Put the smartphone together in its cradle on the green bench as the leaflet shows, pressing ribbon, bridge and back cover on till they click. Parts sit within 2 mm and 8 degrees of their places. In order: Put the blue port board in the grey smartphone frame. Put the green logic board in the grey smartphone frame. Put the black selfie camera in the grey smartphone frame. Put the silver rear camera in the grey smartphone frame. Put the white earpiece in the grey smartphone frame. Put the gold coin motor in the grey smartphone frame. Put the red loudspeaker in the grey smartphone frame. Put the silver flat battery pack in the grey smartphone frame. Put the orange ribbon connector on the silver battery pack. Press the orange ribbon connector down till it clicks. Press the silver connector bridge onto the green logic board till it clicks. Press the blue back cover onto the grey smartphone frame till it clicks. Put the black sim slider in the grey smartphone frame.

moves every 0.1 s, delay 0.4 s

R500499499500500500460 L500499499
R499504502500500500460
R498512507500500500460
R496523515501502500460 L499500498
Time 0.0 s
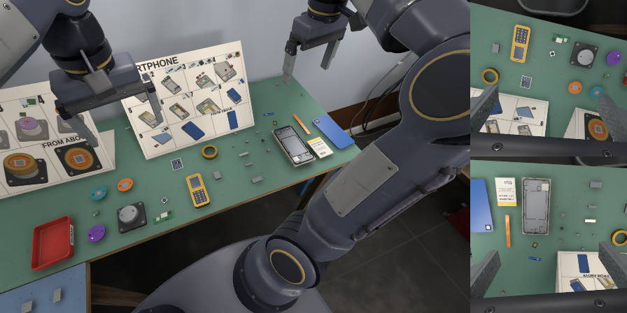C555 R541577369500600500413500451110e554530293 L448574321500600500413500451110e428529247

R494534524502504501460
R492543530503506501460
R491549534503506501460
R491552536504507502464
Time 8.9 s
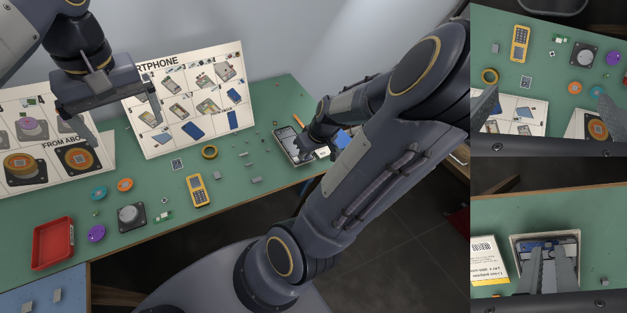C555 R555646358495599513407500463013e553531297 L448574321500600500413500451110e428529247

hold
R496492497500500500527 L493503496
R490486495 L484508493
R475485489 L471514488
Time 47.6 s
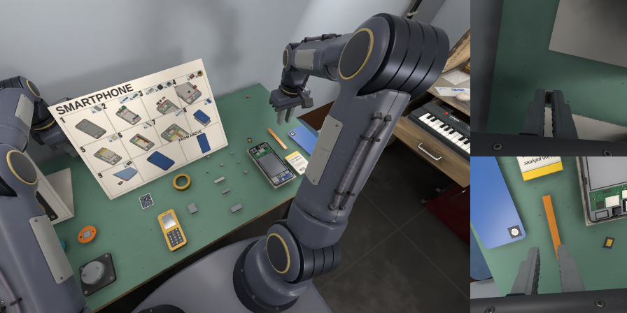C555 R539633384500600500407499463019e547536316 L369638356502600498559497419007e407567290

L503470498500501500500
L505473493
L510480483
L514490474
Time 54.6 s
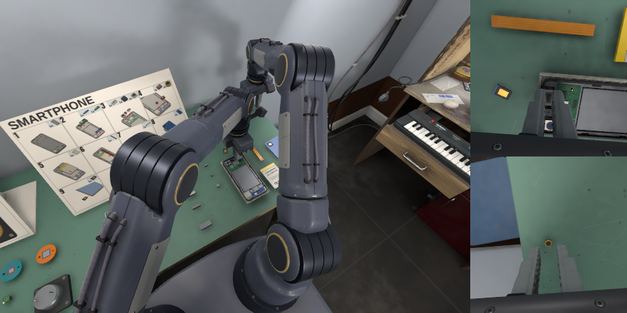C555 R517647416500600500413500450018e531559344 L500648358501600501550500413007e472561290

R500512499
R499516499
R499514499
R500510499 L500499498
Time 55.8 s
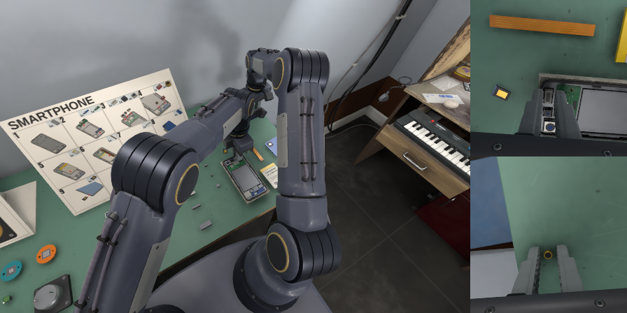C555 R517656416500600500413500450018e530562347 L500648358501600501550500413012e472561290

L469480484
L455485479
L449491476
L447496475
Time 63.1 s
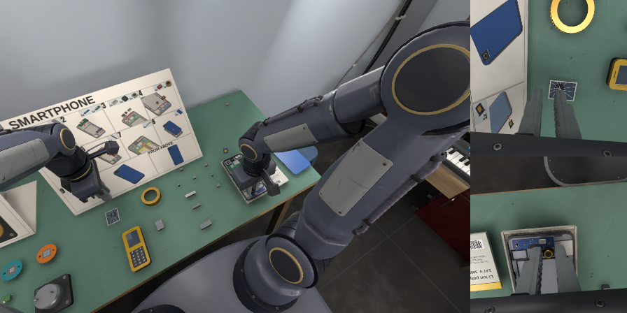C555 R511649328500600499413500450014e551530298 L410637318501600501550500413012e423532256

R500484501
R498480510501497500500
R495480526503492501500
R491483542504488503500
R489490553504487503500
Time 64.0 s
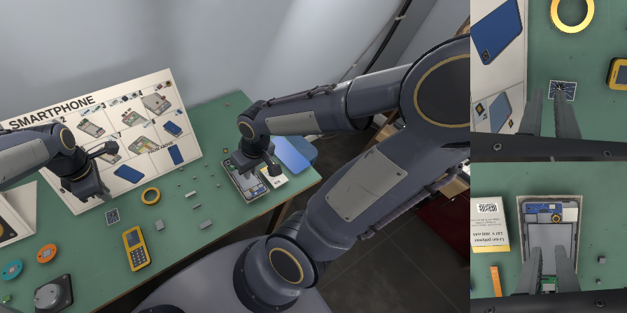C555 R508638341497600503420500440014e551530298 L410637318501600501550500413012e423532256

R488499558504487504500
R488499557504487504500
R488499558504487505500
R487499558504487505500
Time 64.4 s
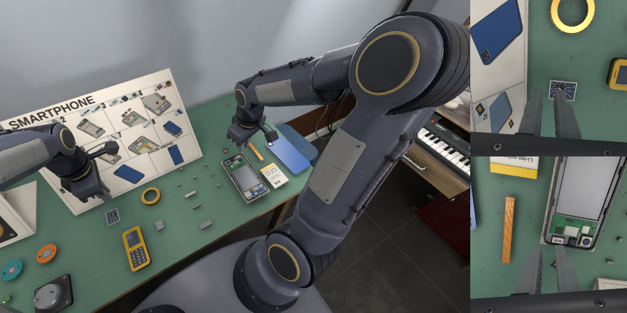C555 R503638366491599508434500425014e542533311 L410637318501600501550500413012e423532255

R487499557504487505500
R487499556503487505500
R488501557502487505500
R488503556502487505500
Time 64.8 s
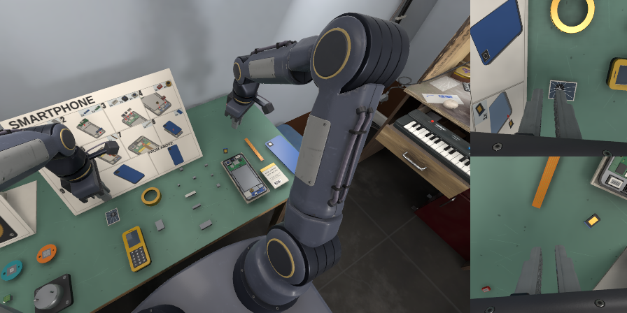C555 R499638388484598509447499415014e538539323 L410637318501600501550500413012e423532255

R489508551503487505500
R490515540503488506500
R494518525502491505500
R498516510501495502500
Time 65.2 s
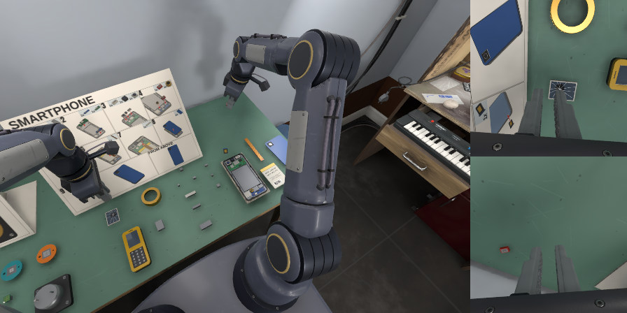C555 R493638415474596508467499406014e533557343 L410637318501600501550500413012e423532255

R499510501
hold
R500500499
hold
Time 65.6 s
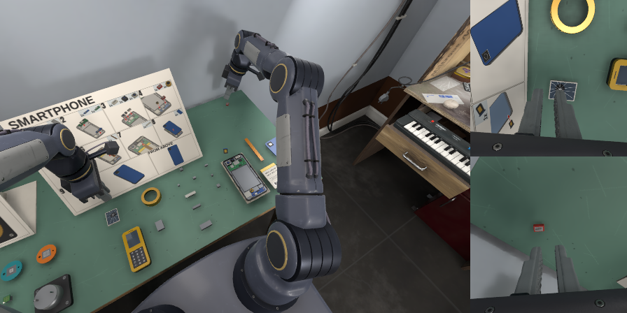C555 R490644430467594506482500402014e531573353 L410637318501600501550500413012e423532255

hold
R499502500500502500509
R498504501500504500500
R498507502500505500500
R498508502500506500500
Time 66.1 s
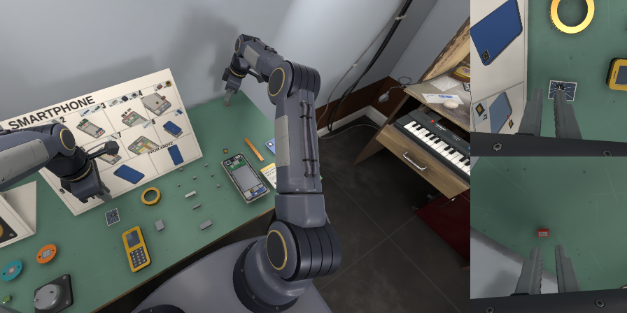C555 R490647430467594506483500401014e531574353 L410637318501600501550500413012e423532255

R499509502
R499509501
R499509500
R499507499
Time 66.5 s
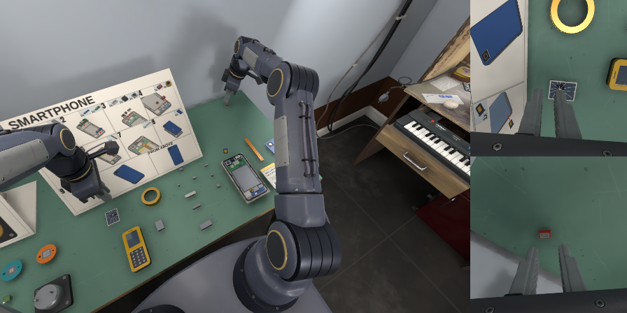C555 R489649431467594507478500402023e530574354 L410637318501600501550500413012e423532255

R500504499
R500502499
hold
hold
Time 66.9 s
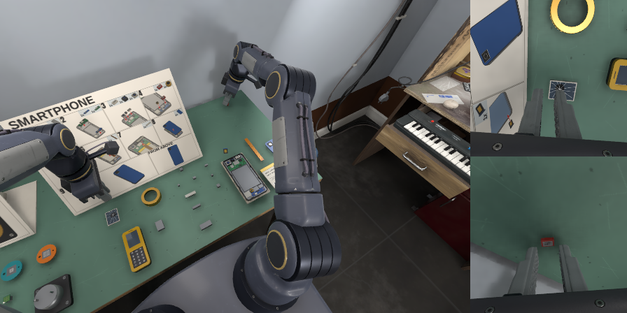C555 R488653432467594508475500403023e529577355 L410637318501600501550500413012e423532255

hold
hold
hold
R501499498
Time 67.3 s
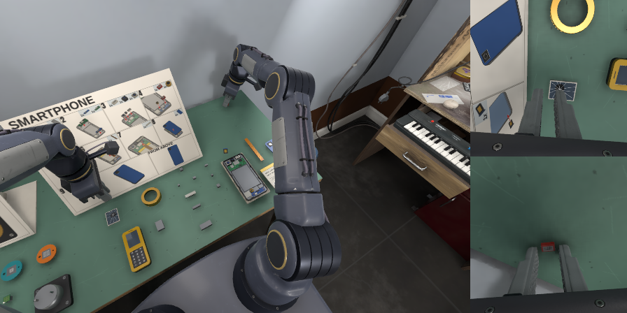C555 R488655432467594508475500403023e529577355 L410637318501600501550500413012e423532255

hold
hold
hold
R500499499501500500488
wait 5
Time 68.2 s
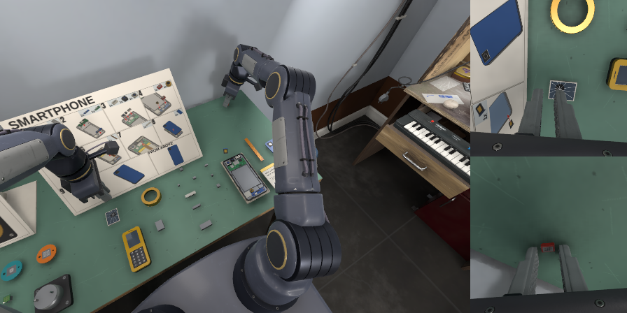C555 R489655432467594509475500403023e530577355 L410637318501600501550500413012e423532255

R500496499
R500491499
R500481497
R501472495
R504466484500503500500
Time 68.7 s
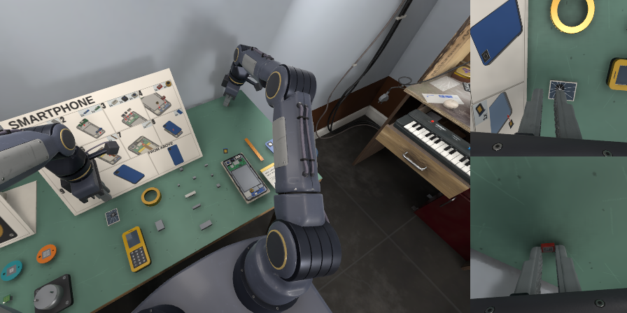C555 R489655432467594509475500403014e530577355 L410637318501600501550500413012e423532255

R508468467499508500500
R513473452500511500500
R515485445500511500500
R517494442499512500500
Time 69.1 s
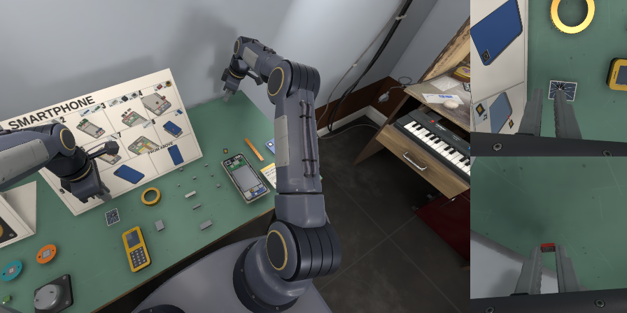C555 R490644430467594510473501404014e531569351 L410637318501600501550500413012e423532255

R516499443499511500500
R516500442499512500500
R516500441499512500500
R516500442499511500500
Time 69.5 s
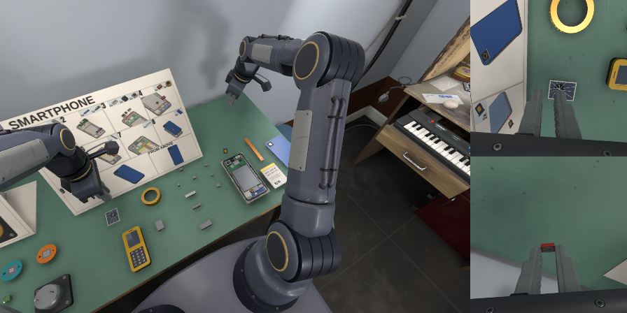C555 R495637408469594515457501410014e540548334 L410637318501600501550500413012e423532255

R517500441500511500500
R517500441500512500500
R517499441499512500500
R516500442499511500500
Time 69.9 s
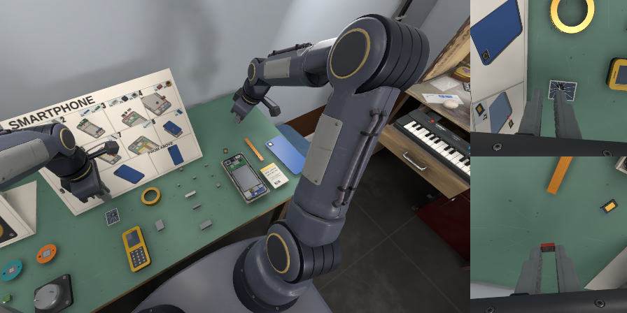C555 R502637384472594520442500418014e547536315 L410637318501600501550500413012e423532255

R516500441499512500500
R516503443499512500500
R516506444499512499500
R514512454499512499500
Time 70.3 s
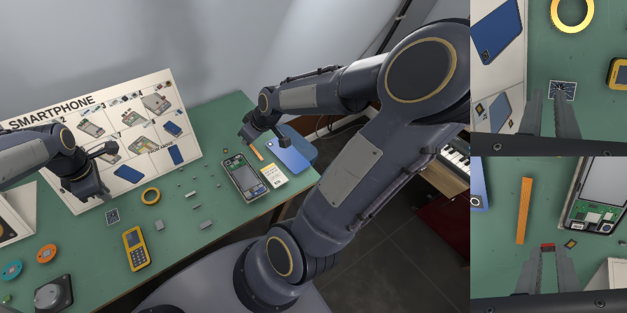C555 R509637360475594525429500430014e554530295 L410637318501600501550500413012e423532255

R510518469500512500500
R506519482500509500500
R502515492
R500509498
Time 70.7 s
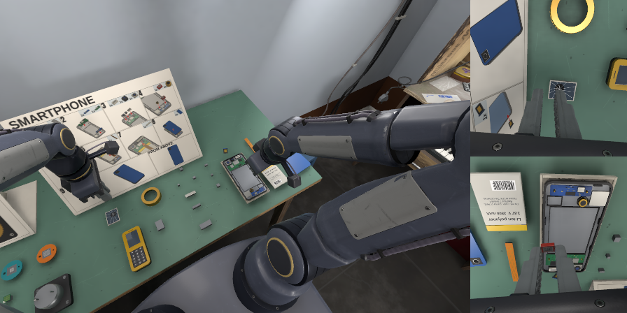C555 R516640338481594529417500444014e562531276 L410637318501600501550500413012e423532256

hold
R500499500500500500500
hold
R501499499
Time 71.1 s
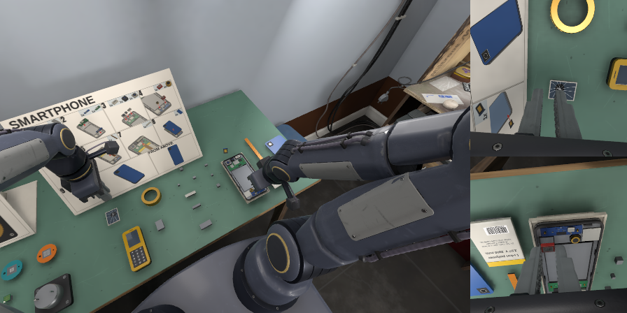C555 R517647333483594530413500450014e559530279 L410637318501600501550500413012e423532256

hold
hold
R500500499
R501501499
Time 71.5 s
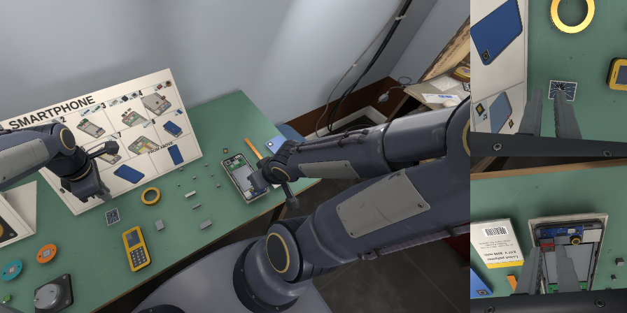C555 R517647333483594530413500450014e559530280 L410637318501600501550500413012e423532256

R501501499
R501501499
R500501499
R500502499
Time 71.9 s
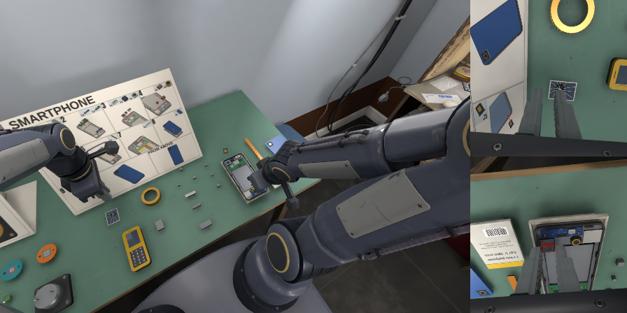C555 R517647333483594530413500450014e559530280 L410637318501600501550500413012e423532256

hold
hold
hold
hold
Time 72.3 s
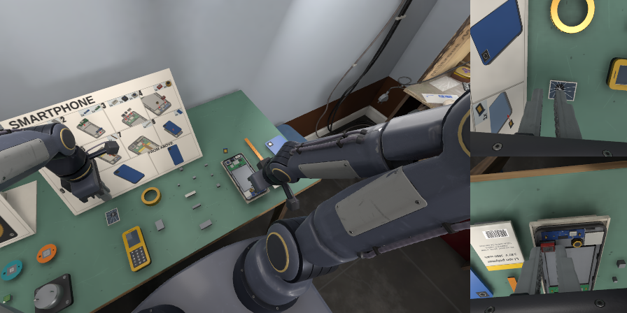C555 R517648333483594530413500450014e559530281 L410637318501600501550500413012e423532256

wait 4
R500499499500500500515
R500499499500500500505
hold
hold
R501499499
R501495499
R500490499
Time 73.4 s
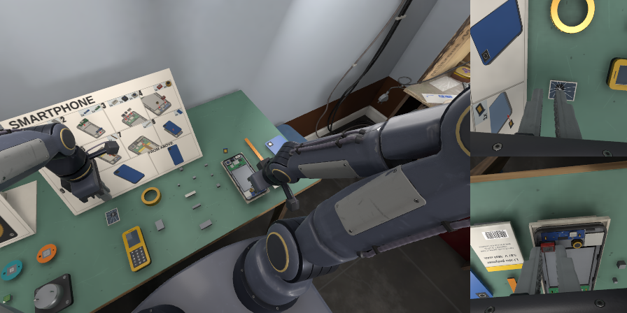C555 R517648333483594530413500450014e559530281 L410637318501600501550500413012e423532256

R500486499
R500486499
R500492499
hold
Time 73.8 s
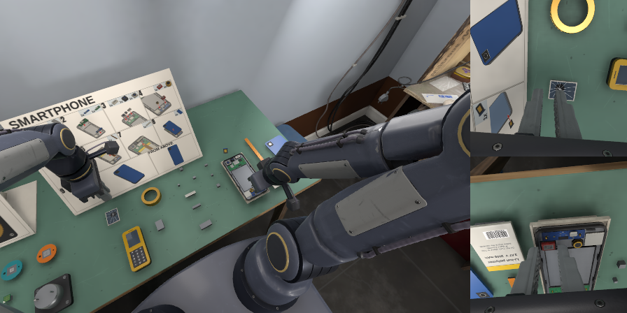C555 R517646333483594530413500450019e560530278 L410637318501600501550500413012e423532256

hold
hold
hold
R500500499
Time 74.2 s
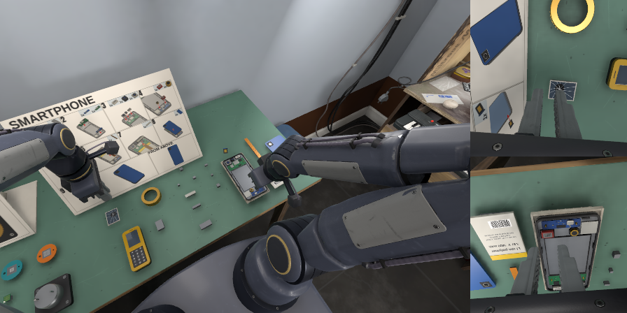C555 R517642333483594530413500450019e562531274 L410637318501600501550500413012e423532256

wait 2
R503495502500500500540
R506491506499500499540
R515495513492500495540
R522502519484500491540
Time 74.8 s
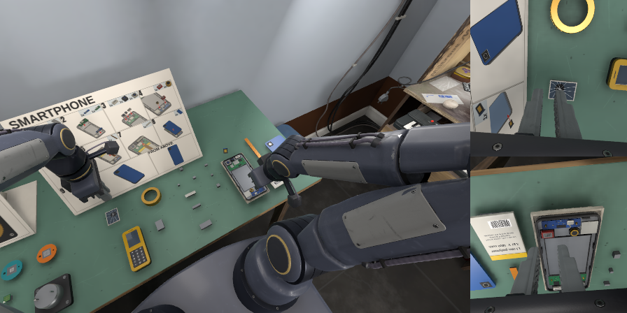C555 R517643333483594530413500450019e562531274 L410637318501600501550500413012e423532256

R525507521480500489531
R523508519480500489500
R515509511488500493500
R508508505496500497500
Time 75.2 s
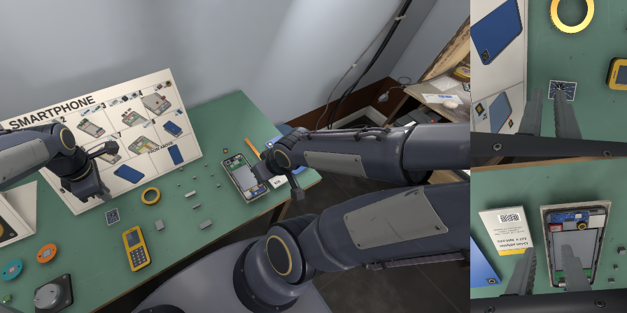C555 R522641338487597522413500450042e560530280 L410637318501600501550500413012e423532256

hold
hold
R500500499
hold
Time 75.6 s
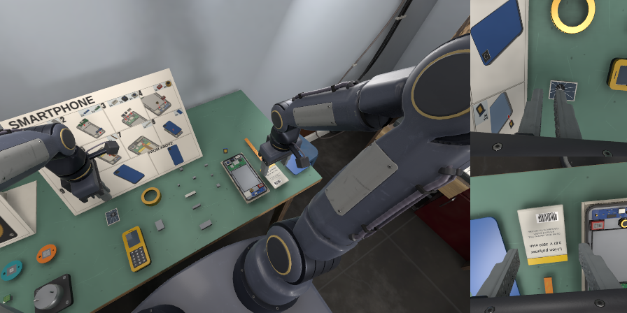C555 R529644344499600500413499450066e555530294 L410637318501600501550500413012e423532255

R500501499
R500505499
R500511498500499500500
R500515498500498500500
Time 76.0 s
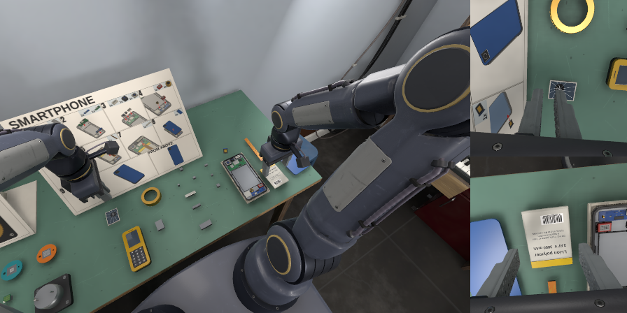C555 R530645344500600500413500450066e555530295 L410637318501600501550500413012e423532255

R500514499500498500500
R500511499501498500500
R500507499
R500503499500499499500
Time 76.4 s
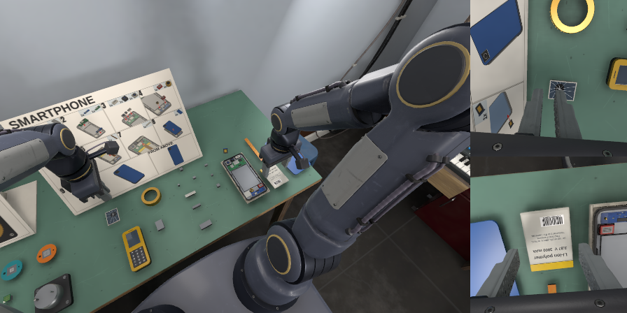C555 R530648344500600500413500450066e554531298 L410637318501600501550500413012e423532256

hold
R500499499500500500500
hold
R500499499500500500490
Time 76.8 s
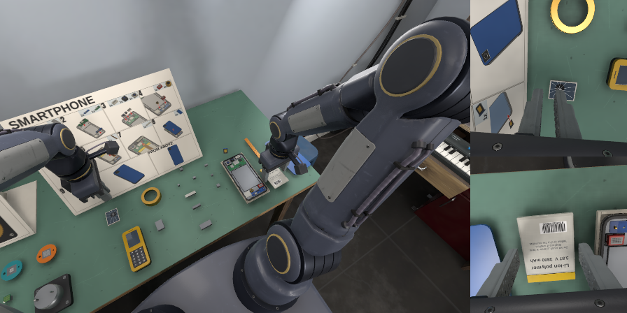C555 R530653344500600500415500447066e552532302 L410637318501600501550500413012e423532255

hold
hold
hold
R500499499
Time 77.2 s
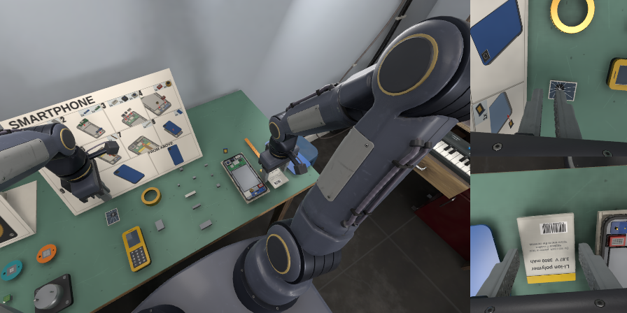C555 R530653344500600500415500447066e552532303 L410637318501600501550500413012e423532255

R500494499
R498487498500501500497
R491480497
R481476496501501500500
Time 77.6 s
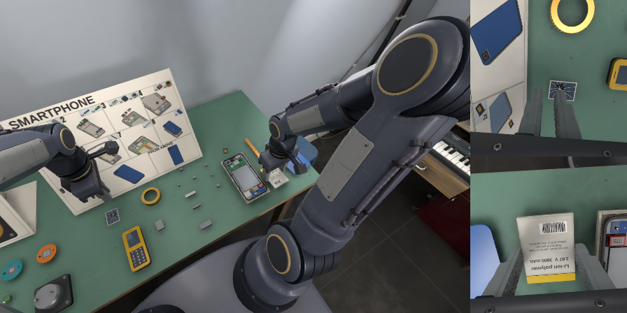C555 R530653344500600500415500447058e552532303 L410637318501600501550500413012e423532255

R465481494
R452491491500501500500
R454501492
R464506493500501501500
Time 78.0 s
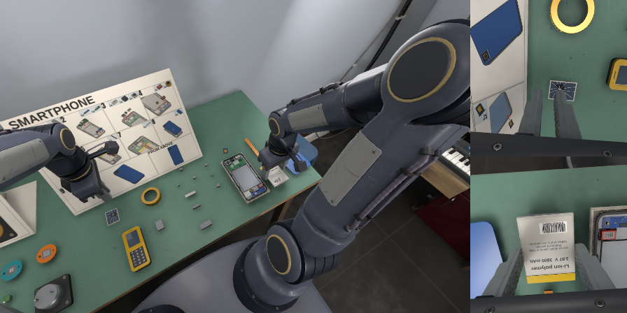C555 R528649344500600500415500448058e553531299 L410637318501600501550500413012e423532255

R480508495
R493509497500501501500
hold
hold
